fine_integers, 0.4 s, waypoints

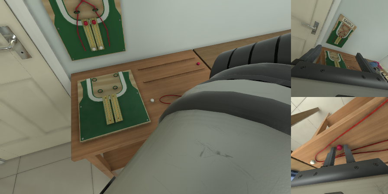R 101 -523 816, 18 -23 -96, 78 63 -1, 28. L 398 93 1147, 55 -83 -7, -78 -54 32, 110. Base. Head -52 52. Camera 87 -59 1342, 38 -48 -79, -78 -62 0
10102,-52289,81646,12400,25898,-1945,2846,39847,9327,114689,17368,-5915,13521,11000,0,0,0,-9025,9072

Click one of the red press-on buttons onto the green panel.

10098,-52273,81665,12366,25789,-1882,46,39847,9325,114689,17368,-5914,13520,11000,-8,-2,-2,-9007,9062
